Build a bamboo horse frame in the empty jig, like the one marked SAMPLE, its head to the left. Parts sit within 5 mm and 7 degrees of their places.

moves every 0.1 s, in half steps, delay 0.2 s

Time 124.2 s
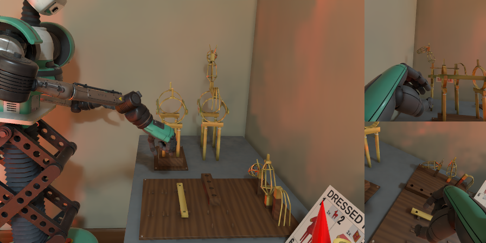C515 R488601497499596528600499507023t515520624i515573626m506544574r491540566l479539559e407529422 L428586613583535456447573458013t515467624i521439625m504439625r488438622l472437609e303563594

R555558442504500498500
R535558461
R518552481
R504532496
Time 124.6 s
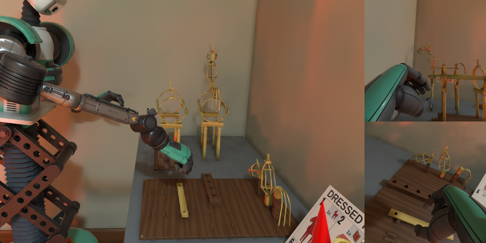C515 R501612482499595531600499507023t515520624i515573626m506544574r491540566l479539559e411531425 L428586613583535456447573458013t515467624i521439625m504439625r488438622l472437609e303563594

R500512500
hold
hold
R500514500500502498500
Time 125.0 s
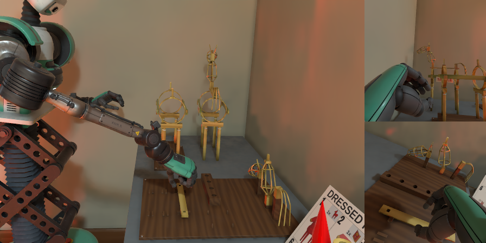C515 R504619480500595532600498507023t515520624i515573626m506544574r491540566l479539559e414534427 L428586613583535456447573458013t515467624i521439625m504439625r488438622l472437609e303563594

R500528498
R500538498
R500540498500502500500
R500540500
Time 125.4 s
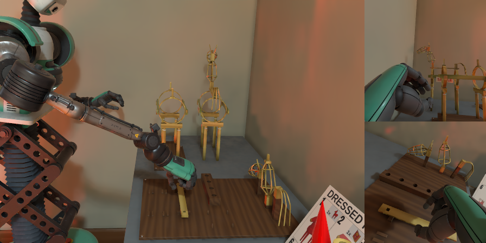C515 R503622480501595532600497506023t515520624i515573626m506544574r491540566l479539559e414535428 L428586613583535456447573458013t515467624i521439625m504439625r488438622l472437609e303563594

R500534500e509512511
R500520500e508504507
Re502500502
hold
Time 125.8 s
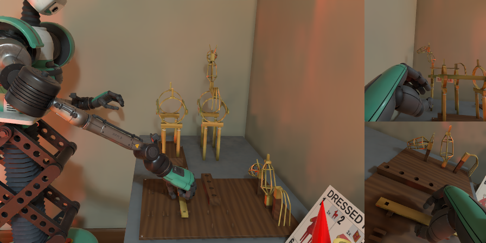C515 R503630480501595532600498505023t515520624i515573626m506544574r491540566l479539559e416538430 L428586613583535456447573458013t515467624i521439625m504439625r488438622l472437609e303563594

hold
Rt500503500i500497500
Rt500505500i500494500
hold
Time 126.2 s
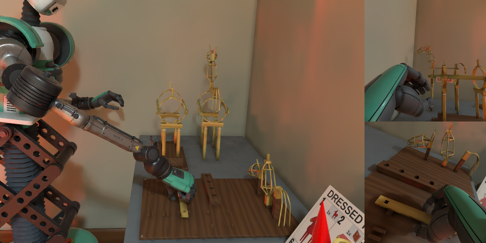C515 R503631480501595532600497505023t515520624i515573626m506544574r491540566l479539559e416538431 L428586613583535456447573458013t515467624i521439625m504439625r488438622l472437609e303563594

Rt499504500i499494500
Rt500504500i500494500
Rt499504500i500494500
Rt500504500i501493500
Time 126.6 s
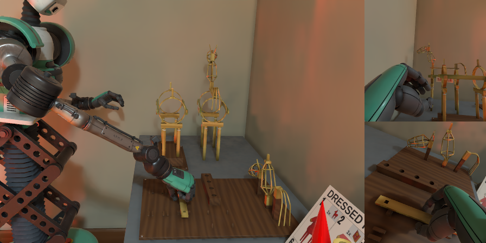C515 R503631480501595532600497505015t515525624i515567626m506544574r491540566l479539559e416538431 L428586613583535456447573458013t515467624i521439625m504439625r488438622l472437609e303563594

Rt500504500i501494500
Rt500501499i500497499
Rt501507498i501493497m500499499r499500499
Rt501512496i502488495m500500497r499500497l500500498
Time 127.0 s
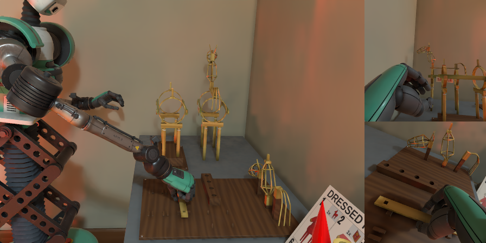C515 R503631480501595532600497505008t515529625i516561626m506544574r491540566l479539559e416538431 L428586613583535456447573458013t515467624i521439625m504439625r488438622l472437609e303563594

Rt501516496i502486495
R500496500m500500497r500500497l501500497
R500482500i502487496m500500497r500500497
R500466500t502514496m500500497l501501497
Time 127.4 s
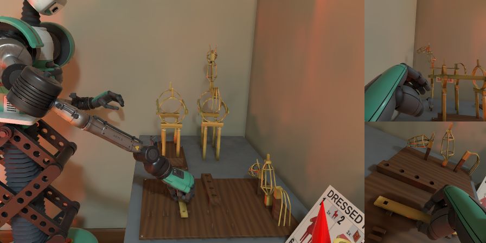C515 R503631480501595532600497505007t515529624i516559625m506544572r490540563l479539558e416538431 L428586613583535456447573458013t515467624i521439625m504439625r488438622l472437609e303563594

R500456500m500500497r500500497
R498458502
R498474500i502486495m500500497r500501497l500500498
hold
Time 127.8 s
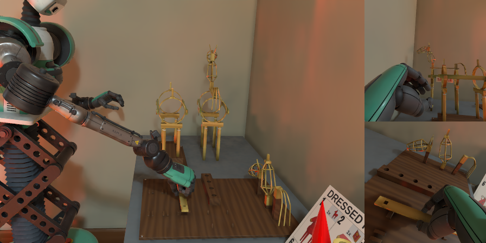C515 R504625480501595532600497505007t515530624i516560626m506544569r490540560l479539554e415536429 L428586613583535456447573458013t515467624i521439625m504439625r488438622l472437609e303563594

Rm500500497l500501498
hold
Rm500500498r500501499l501499501
hold
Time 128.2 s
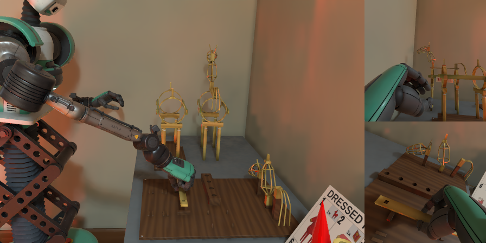C515 R503622480501595532600497505007t515530624i516560625m506544565r490541557l479540552e414535428 L428586613583535456447573458013t515467624i521439625m504439625r488438622l472437609e303563594

hold
Rl501499501
hold
Rl501499501
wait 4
R500476500
R500450502
R500422500
R498406502
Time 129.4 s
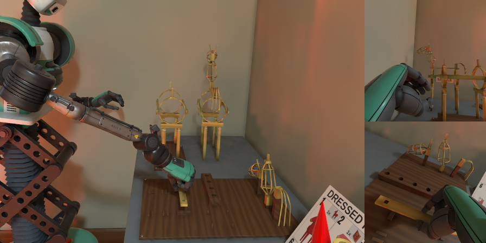C515 R503621480501595532600498505007t515530624i516560625m506544564r490541557l480538554e413534427 L428586613583535456447573458013t515467624i521439625m504439625r488438622l472437609e303563594

R498392500e476462478
R498386502e481458482
R498384502
R498386502
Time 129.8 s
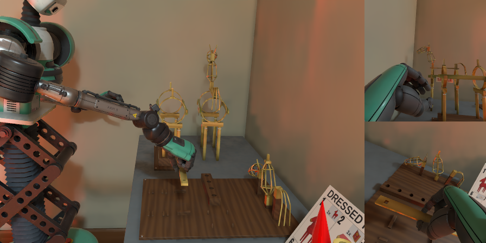C515 R503603480501595531600497505007t515530624i516560625m506544564r490541557l480538554e409528423 L428586613583535456447573458013t515467624i521439625m504439625r488438622l472437609e303563594

R500386502
R498386502
R498384506
R497386514502498500500
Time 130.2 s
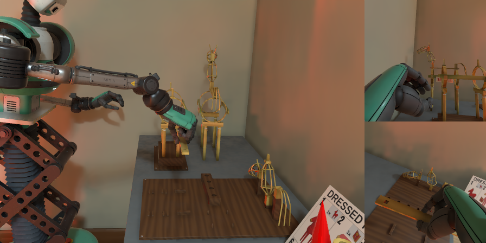C515 R503579480502595531600497504007t515530624i516560625m506544564r490541557l480538554e405522420 L428586613583535456447573458013t515467624i521439625m504439625r488438622l472437609e303563594

R495396536
R491408560e527472516
R489432583e536470523
R488454599498500500500
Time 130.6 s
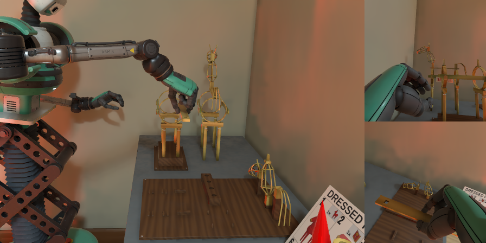C515 R503557483502595532600497505007t515530624i516560625m506544564r490541557l480538554e405517420 L428585613583535456447573458013t515467624i521439625m504439625r488438622l472437609e303563594

R485480609
R487492613
R487500613
R485500615
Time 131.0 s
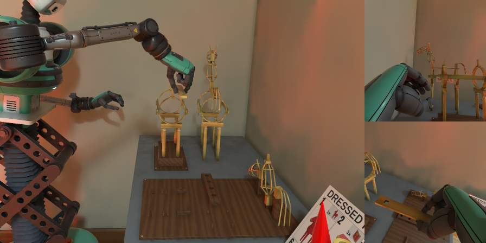C515 R501546502502595531600497505007t515530624i516560625m506544564r490541557l480538554e414513426 L428586613583535456447573458013t515467624i521439625m504439625r488438622l472437609e303563594

R485498615e555482561
R485498615e555478569
R485498613
R485500613
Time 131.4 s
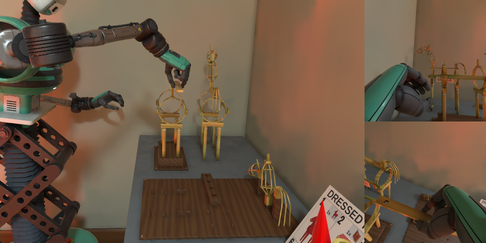C515 R498546525501595531600497505007t515530624i516560625m506544564r490541557l480538554e425511437 L428586613583535456447573458013t515467624i521439625m504439625r488438622l472437609e303563594

R485500613
R485500613498502498500e541486591
R485500613e535484595
R485498613e528488599
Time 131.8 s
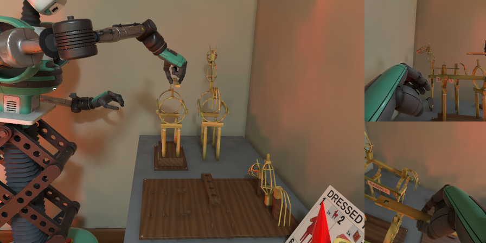C515 R495546548501595531600497505007t515530624i516560625m506544564r490541557l480538554e436508452 L428586613583535456447573458013t515467624i521439625m504439625r488438622l472437609e303563594

R486502607e521492594
R486502597
R491520567
R495532538
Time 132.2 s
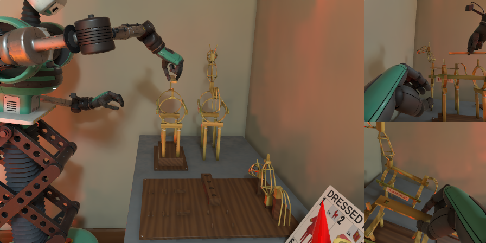C515 R492546571502595530600496505007t515530624i516560625m506544564r490541557l480538554e442505472 L428585613583535456447573458013t515467624i521439625m504439625r488438622l472437609e303563594

R499526514
hold
hold
hold
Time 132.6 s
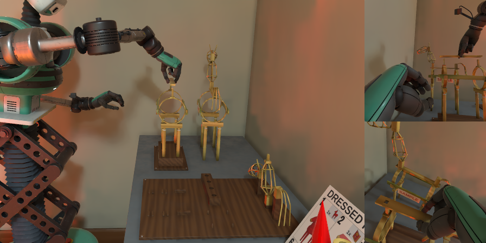C515 R491551581503595530600496505007t515530624i516560625m506544564r490541557l480538554e443507482 L428586613583535456447573458013t515467624i521439625m504439625r488438622l472437609e303563594

R500504496502498504500
R501508492502496506500
R501506492
hold
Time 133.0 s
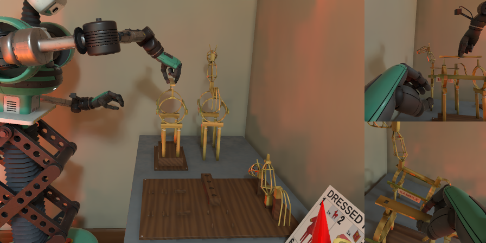C515 R490552581502595530600497505007t515530624i516560625m506544564r490541557l480538554e443508481 L428586613583535456447573458013t515467624i521439625m504439625r488438622l472437609e303563594

R498500500502500500500
hold
hold
R502502500
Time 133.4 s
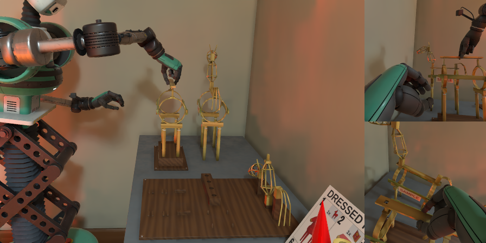C515 R490553580500595531600499506007t515530624i516560625m506544564r490541557l480538554e443509480 L428586613583535456447573458013t515467624i521439625m504439625r488438622l472437609e303563594

R500508500500500502500
R500512500
R500514500
R500520500
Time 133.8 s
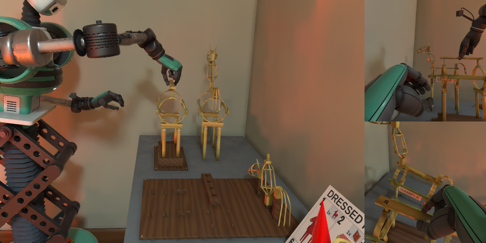C515 R490554580499595531600499506007t515530624i516560625m506544564r490541557l480538554e444509480 L428586613583535456447573458013t515467624i521439625m504439625r488438622l472437609e303563594

R500524500
R500526500
R500524500
R500522500
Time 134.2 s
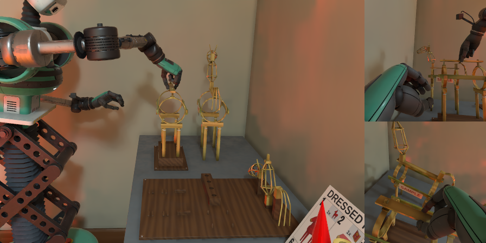C515 R490558580499595531600499506007t515530624i516560625m506544564r490541557l480538554e444511480 L428586613583535456447573458013t515467624i521439625m504439625r488438622l472437609e303563594

R500516500e500500502
R500510500
hold
hold
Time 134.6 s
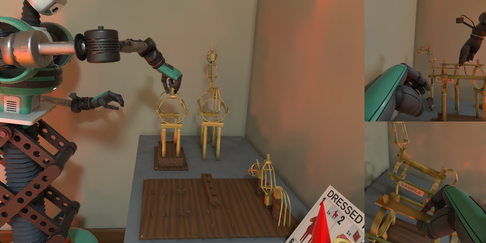C515 R490562580499595531600499506007t515530624i516560625m506544564r490541557l480538554e444513480 L428585613583535456447573458013t515467624i521439625m504439625r488438622l472437609e303563594

hold
R500500500t501510497i502490497l500500501
Rt500504499i500496499l500500501
R500498500t500499500i500501500l501500500
R500496500t500499500i500501500l501500500
R500478498t500498500i500502500
R500454494t500498500i499502500
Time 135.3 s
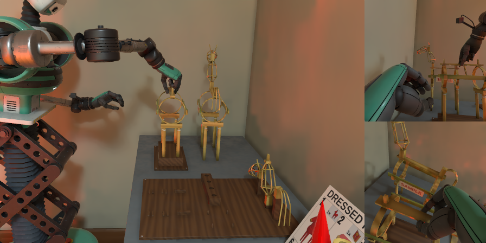C515 R490562580499595531600499506008t515529624i515561626m506544564r490541557l479538554e444513480 L428586613583535456447573458013t515467624i521439625m504439625r488438622l472437609e303563594

R502432478498502498500t500495500i499507500m500500502r500500501l500500501
R505428456498504496500t500492500i500511500m500499505r500499502l500500502
R510450429498506496500t500494500m500499504r500499506l500501504e488474443
R515482405496506496500t500497500m500498504r500499504e484490423
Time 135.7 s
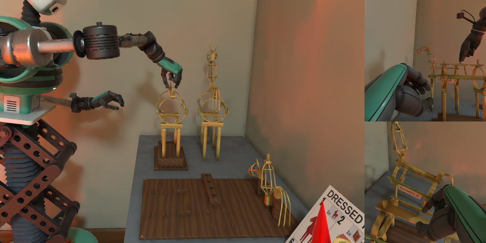C515 R491554579499595531600499506013t515526624i515564626m506544564r490541557l479538554e443509478 L428586613583535456447573458013t515467624i521439625m504439625r488438622l472437609e303563594

R519510391494506494500m500500506l500501503e479502412
R519522389494506494500r500500502e475508414
R520526393496508494500
R522528395496508494500r500500502l500500501
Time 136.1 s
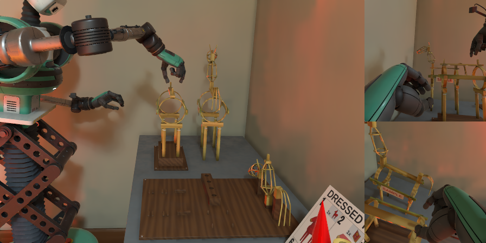C515 R494549561504596529600495502022t515520624i515573626m506542571r491540562l479539558e440507464 L428586613583535456447573458013t515467624i521439625m504439625r488438622l472437609e303563594

R524528396494508494500r500500502
R528528394494506494500e463516435
R534528396494506494500r499500502e461510439
R538528397496508494500e462514447
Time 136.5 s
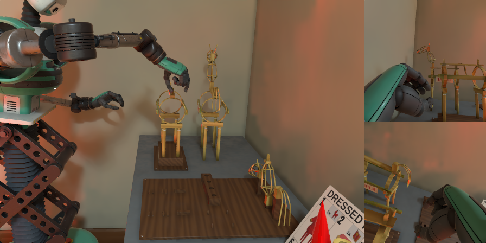C515 R498554539511596526599490496023t515520624i515573626m506543574r491540564l479539559e434510448 L428586613583535456447573458013t515467624i521439625m504439625r488438622l472437609e303563594

R540526399496508494500r500500501e465516455
R544524401496508494500e467514461
R548526401494506494500e472512470
R552526404494506494500
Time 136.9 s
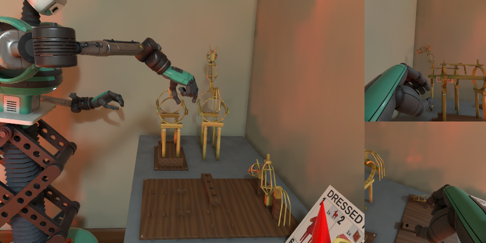C515 R506560518516596523599485492023t515520624i515573626m506543574r490540566l478539560e426513437 L428585613583535456447573458013t515467624i521439625m504439625r488438622l472437609e303563594

R552528404496508494500
R554524406496508494500
R551522410496506494500
R547522415496506494500
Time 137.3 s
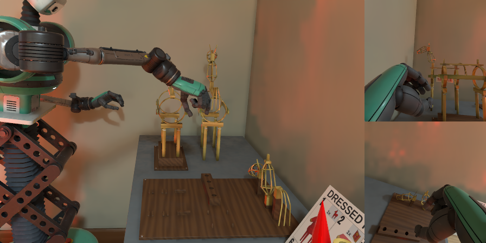C515 R516566498521596519597481488023t515520624i515573626m506543574r490540566l479539560e421516431 L428586613583535456447573458013t515467624i521439625m504439625r488438622l472437609e303563594

R540518429496506494500e498502498
R530514446
R516504471
hold
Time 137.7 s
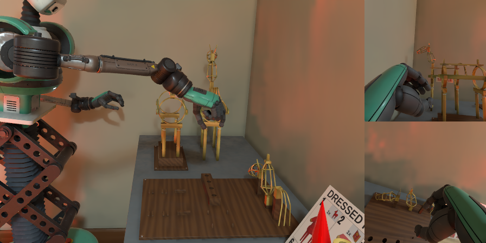C515 R526570481525596515596477485023t515520624i515573626m506543574r490540566l479539560e419518430 L428586613583535456447573458013t515467624i521439625m504439625r488438622l472437609e303563594

hold
hold
B500500501
B503494510
B508483526
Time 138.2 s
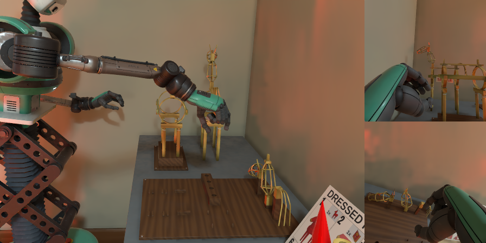C515 R528571477526595515596476484023t515520624i515573626m506543574r490540566l479539560e419518430 L428586613583535456447573458013t515467624i521439625m504439625r488438622l472437609e303563594

B515472544
R507508491 B520463557
B523458565
B523457567
